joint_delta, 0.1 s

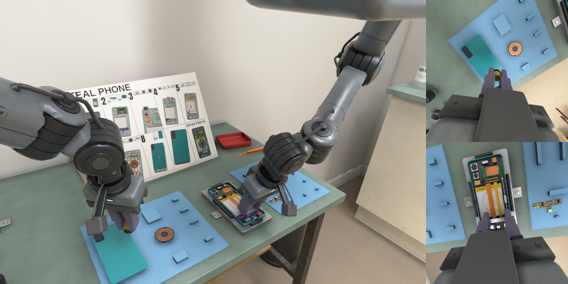R joints 27 24 -117 103 30 -77 85, 185 -40 35, 38 0 -93, 0 -100 0, 33. L joints 16 71 -78 123 -22 -40 60, 225 256 101, 19 -19 -96, -70 -71 0, 14. Torso joints 617. Base. Camera -221 378 521, 71 -52 -47, -57 -82 4

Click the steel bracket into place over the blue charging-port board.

R499500501498499502500515 L500500500501500500500486
